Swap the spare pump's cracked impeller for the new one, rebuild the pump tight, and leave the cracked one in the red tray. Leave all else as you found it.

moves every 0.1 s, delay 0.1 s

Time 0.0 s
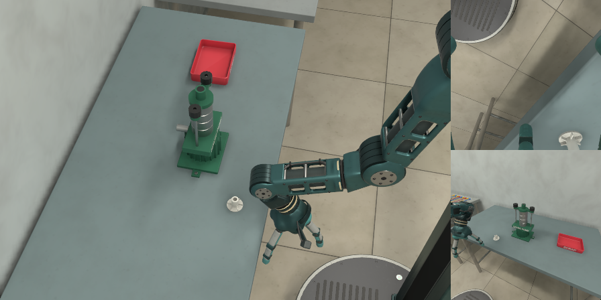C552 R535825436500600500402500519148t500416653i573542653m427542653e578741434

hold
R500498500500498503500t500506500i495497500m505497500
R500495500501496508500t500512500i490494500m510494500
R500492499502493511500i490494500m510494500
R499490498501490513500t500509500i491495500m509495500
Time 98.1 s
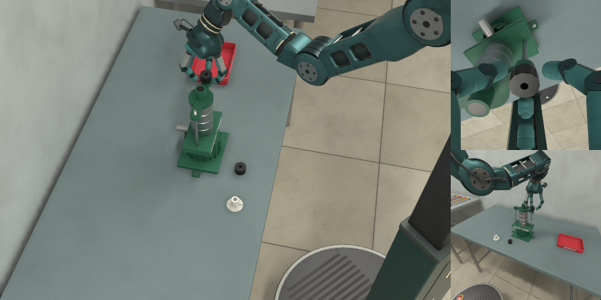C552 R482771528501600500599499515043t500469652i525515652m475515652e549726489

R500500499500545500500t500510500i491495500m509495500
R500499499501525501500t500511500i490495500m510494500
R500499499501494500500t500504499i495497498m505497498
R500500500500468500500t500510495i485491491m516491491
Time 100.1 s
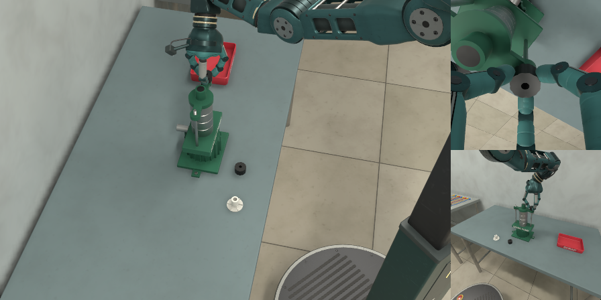C552 R482771527500600500512500599027t500478651i518511651m481511652e534702503

R501500500500518500500t500499500i501501500m499500500
R501501500500529500500t500498500i502501500m499501500
R501501500500541500500t500494500i506503500m495503500
R501501500500551500500t500492501m495503500
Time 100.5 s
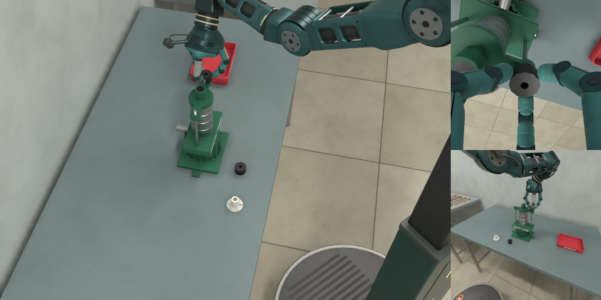C552 R482770528500600500552500585034t500474651i521512652m478513652e541713499

R501501499500555500500t500494501i505503501
R501501499500555500500t500498501
R500500499500555500500m499501500
R500500499500554500500t500502500i498499500m502499500
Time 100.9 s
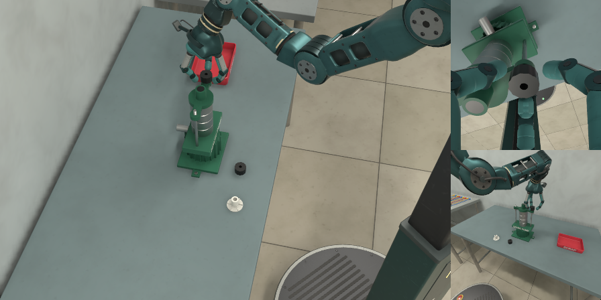C552 R483771528500600500598500520044t500469652i526515652m474515652e549725489

R499500499500546500500t500508500i493496500m507496500
R499500499500533500500t500512500i490494500m510494500
R500500499500504500500t500504500i499499500m501499500
R501500499500476500500t500508497i489494495m511494495
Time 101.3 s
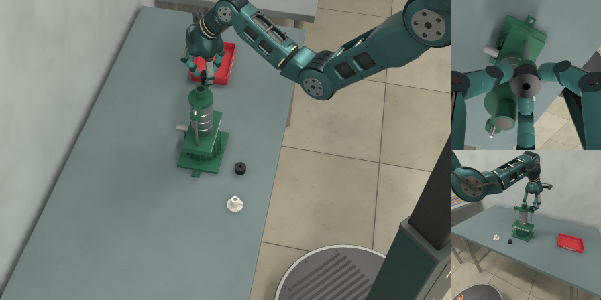C552 R482771527500600500597500477029t500478653i520511653m480512653e551728485

R501500500500457500500t500516491i477487485m522487486
R500499501500448500500t500526485i467481476m532481477
R500498501500445500500t500529483i466480473m534480474
R500498501500444500500t500529482i465480472m535480472
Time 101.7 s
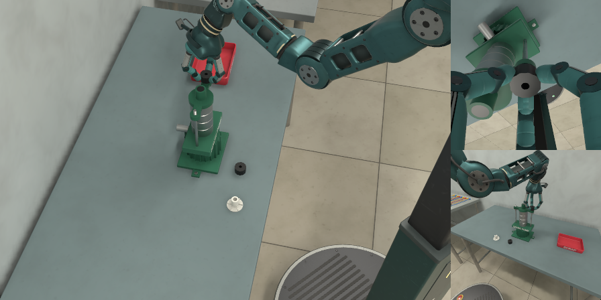C552 R483771527501600501589499546025t500479651i517510651m482510651e547723492

R500497501500444500500m534480473
R500497501499446500500
R500496501499452500500
R500496500499461500500
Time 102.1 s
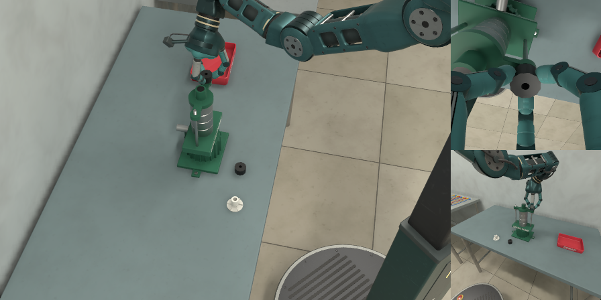C552 R482771527500600500530500595024t500479651i517510651m482510651e537709501

R500496500500477500500
hold
hold
hold
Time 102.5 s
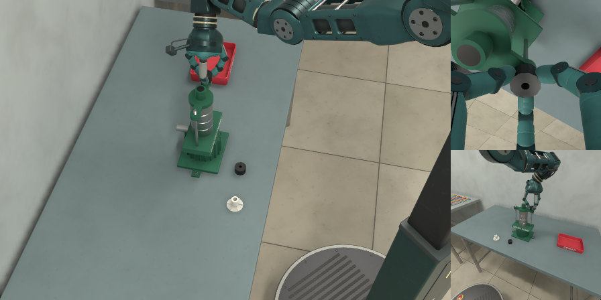C552 R482771527500600500510500600024t500479651i517510651m482510651e534703502

R500497500t500515493i481489489m519489489
R500498500500502500500t500499500i499500500m501500500
R500499500500504501500i501500500m499500500
R500500500500508501500t500499500i501501500m499501500
R500500500500518500500t500499499i501501499m499500499
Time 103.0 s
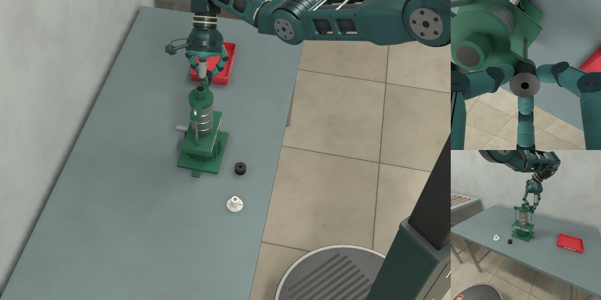C552 R482771527499600500514500599029t500477651i519511652m480511652e535705502

R500501500500529499500t500498499i502501499m499501499
R501501500500542500500t500494500i506503500m495503500
R501501500500551500500t500493501i506503501m494504501
R501501498500555500500t500495501m494504501
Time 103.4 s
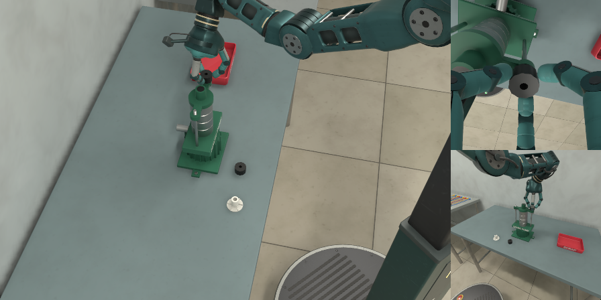C552 R482771528500600501561500580036t500473651i522513651m477513651e543717496

R501500499500555500500t500498501i503502501m497502501
R501500499500555500500
R500500499500554500500t500501501i499499501m501499501
R499500499500546501500t500507500i494496500m507496500
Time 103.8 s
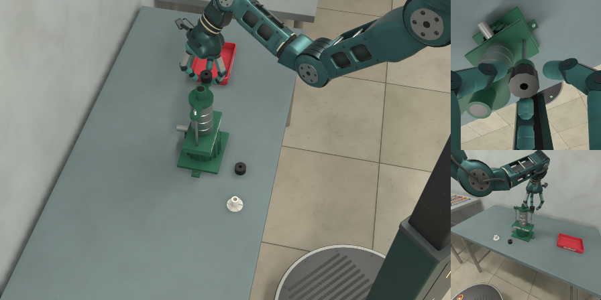C552 R483771528501600500600499509045t500469652i526515652m473516652e550727487

R499500499500533501500t500512500i490494500m510494500
R500500500500504500500t500504500i498499500m503498500
R501500500500476499500t500509497i489493495m512493495
R501499500500457500500t500519490i475486485m525486485
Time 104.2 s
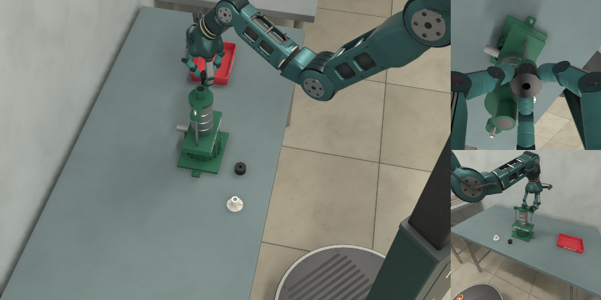C552 R482771527500600500598500482030t500477653i520512653m479512653e550728486

R500499500500448500500t500529483i465480474m535480474
R500498500500445500500t500531481i464479471m536479471
R500498500500444500500
R500497500500444500500
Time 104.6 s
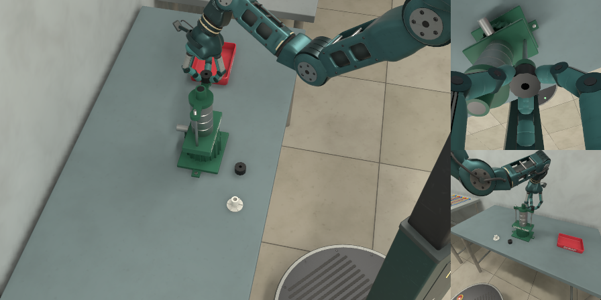C552 R482771527501600501583499555024t500479651i517510651m482510651e545720495

R500497501499445500500
R500497500499452500500
R500496500500462501500
R500496500500478501500
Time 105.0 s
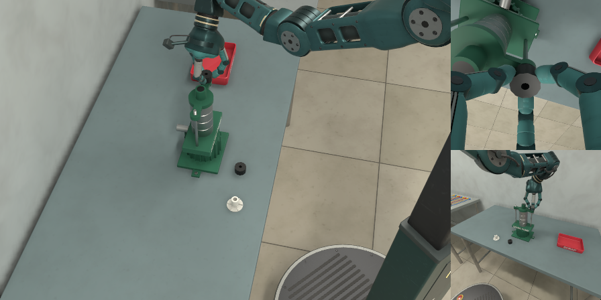C552 R482771527500600500523500597024t500479651i517510651m482510651e535705502

R500496500500492500500
hold
hold
R500497500500501500500t500523488i472483481m528483481
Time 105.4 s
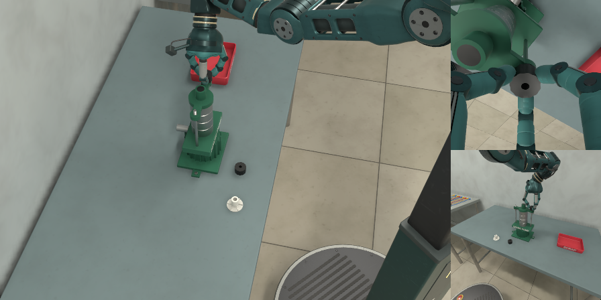C552 R482771527500600500509500600024t500479651i517510651m482510651e534703502

R500498500500502500500t500508497i490494495m510494495
R501499500500505501500t500499500i501500500m500500501
R501500500500508501500t500499500m499500500
R500500500500518500500t500499500i501501500m499501500
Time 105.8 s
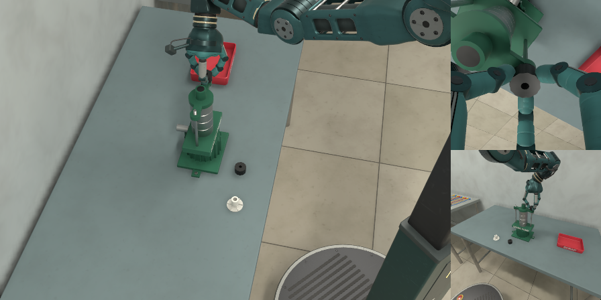C552 R482771527500600500513500599027t500478652i518510651m481511652e534704502

R500501500500529500500t500499499i501501499m498501499
R501501500500541500500t500495499i506503500m495503499
R501501500500551500500t500493500i506504501m494504500
R501500499500555500500t500493501i506503501
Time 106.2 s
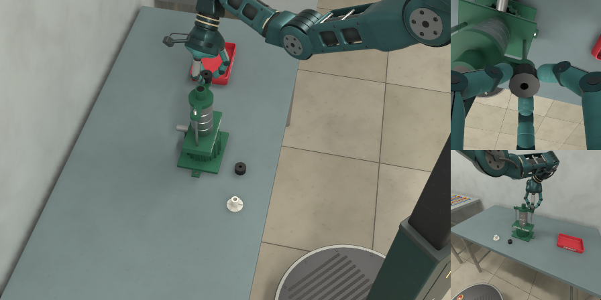C552 R482771528500600501560500580035t500474651i522512651m478513651e543717496

R501500499500555500500t500497501
R500500499500555500500
R500500499500554500500t500502500i498499500m501499500
R500500499500546501500t500507500i493496500m507496500
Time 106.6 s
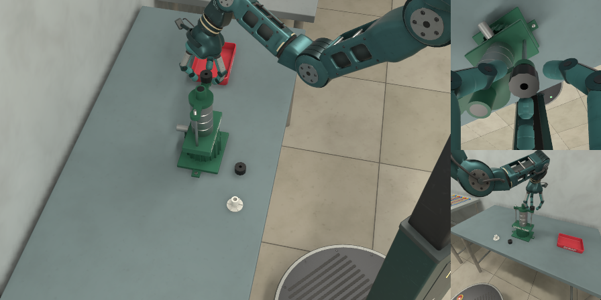C552 R483771528501600500598499520044t500469652i526515652m474515652e549725489

R499500499500533501500t500511500i490494500m509495500
R499500499500504500500t500511500m509495500
R500500500500476499500t500508497i490494496m510494496
R501500500500457499500t500516491i477487485m522487486
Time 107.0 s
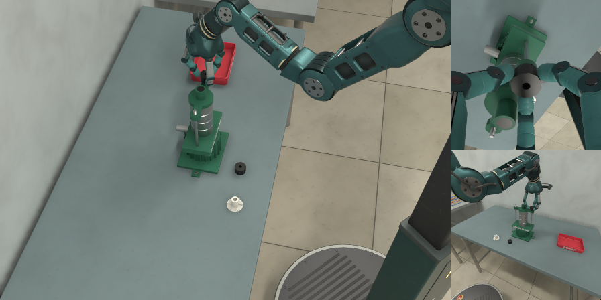C552 R482770527500600500598500482028t500478653i519511653m480511653e550728486

R501500500500448500500t500527483i465480472m534480473
R500499501499445501500t500529482i464479471m535480472
R500498501499444500500
R500497501500444500500
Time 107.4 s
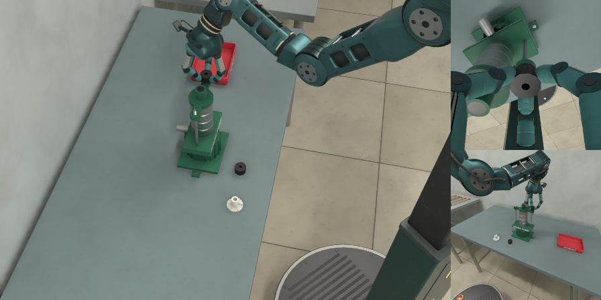C552 R482771527500600500589500546024t500479651i517510651m482510651e547723492

R500497501500446500500i465479471
R500498500499452500500
R500498500499461500500
R500498500500477500500
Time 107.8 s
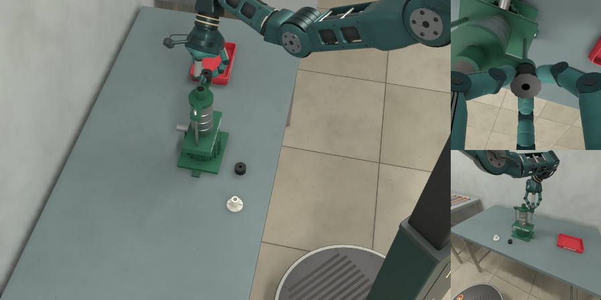C552 R482770527500600500530500596024t500480651i517510651m482510651e537708501

hold
Rt500526485i467481474m533481475
R501500500t500520489i473484481m526485482
Rt500519490i474485483m525485484
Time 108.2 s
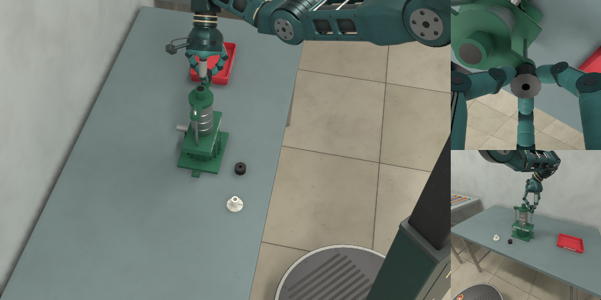C552 R482770527500600500510500600024t500480651i517510651m482510651e534703502

hold
R500499500
R500496500500504500500
R500492500500509500500
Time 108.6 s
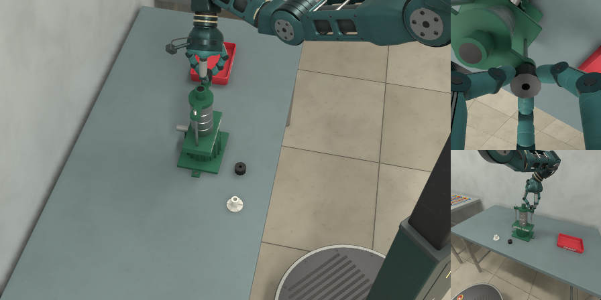C552 R482769527500600500511500599025t500479651i518510651m482510651e534703502

R500489500500511500500
R500489500500510500500
R500494500500507500500
hold
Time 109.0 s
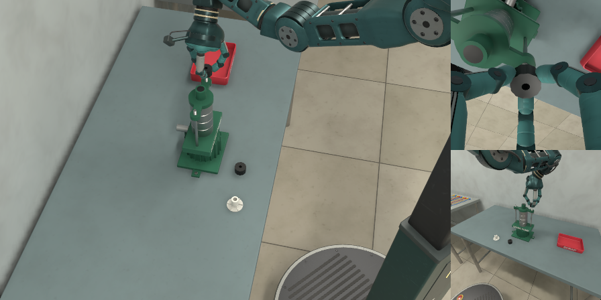C552 R482765527500600500526500597025t500479651i518510651m482510651e537708501

R500500500
hold
R501500499
R507501497500502500500
R514503493500506500500
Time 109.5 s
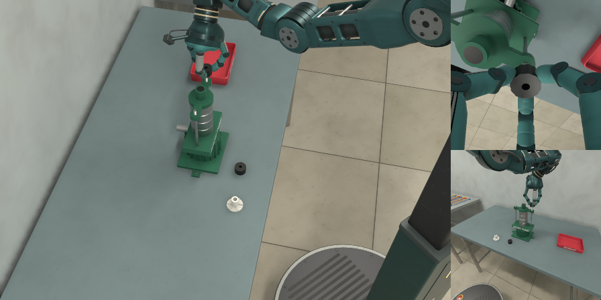C552 R483765527500600500527500596025t500479651i518510651m482510651e538710500

R522509489500511500500
R528517486500515500500
R530524485499518500500
R529529486499518500500
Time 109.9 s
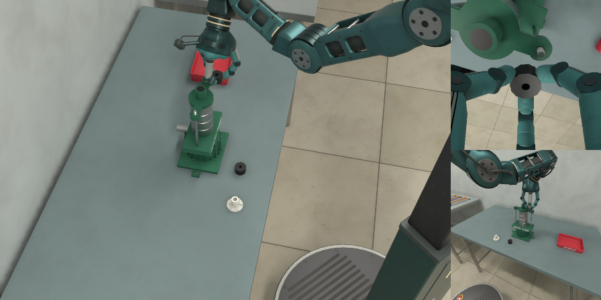C552 R493771522500600500544500590025t500479651i518510651m482510651e550725492

R527533487500518500500
R525536488500518499500
R523538488500518499500
R521540489500517500500
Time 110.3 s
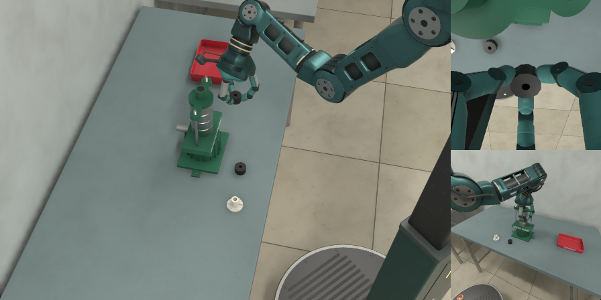C552 R503783517500600500564500577025t500479651i518510651m482510651e560733484

R520541490500517500500
R519541491501518500500
R516542492501518500500t500521489i473483481m527484482
R513543493500518501500t500524487i469481477m530482478
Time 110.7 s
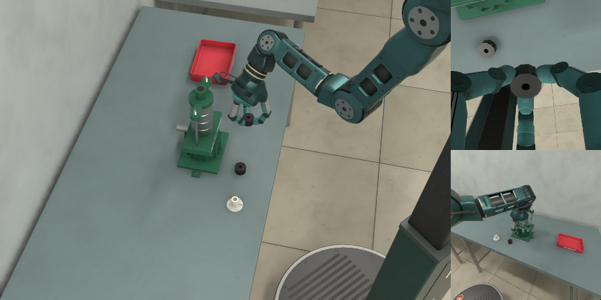C552 R513803512501600500584500554025t500479651i518510651m482510651e573740473

R510544495500518501500t500527485i466479473m533480474
R508543496501517500500t500528483i465478471m535479472
R505538498501515500500i465478471m535479472
R502531499500512500500i465478471m535480472
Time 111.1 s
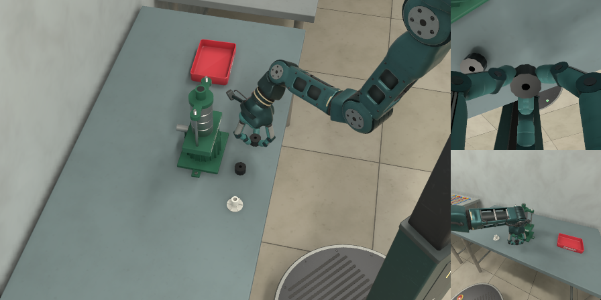C552 R517822510500600500595500530024t500480651i517510651m482510651e575741470

R500521500500507500500
R499513500t500521488i472483480m528484481
R500506500501500501500t500508497i489493495m510494495
R500502500t500499500i500500501m500500501
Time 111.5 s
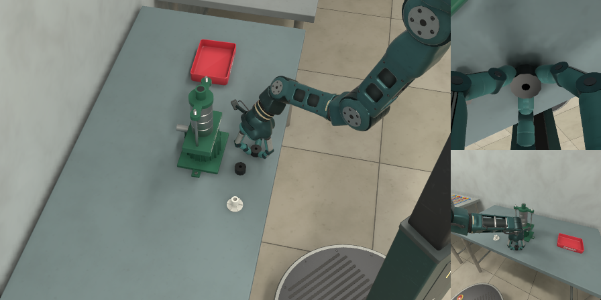C552 R517831510500600500598500522025t500479651i517510651m482510651e574740472

R500501500t500499500i501501500m499500500
Rt500499500i501501500m499501500
Rt500498499i502501499m499501499
Rt500495500i506503500m495503500
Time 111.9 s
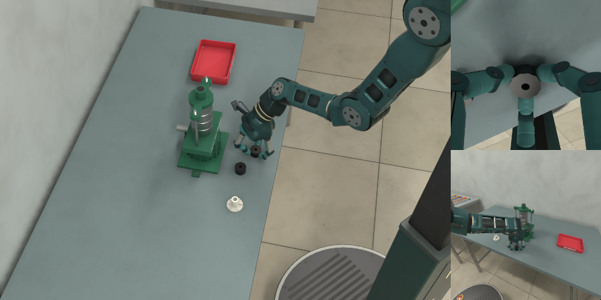C552 R517831510500600500598500522029t500477651i520511652m480512652e574740472

Rt500492501i507504501m494504501
Rt500494502i506503501
hold
hold
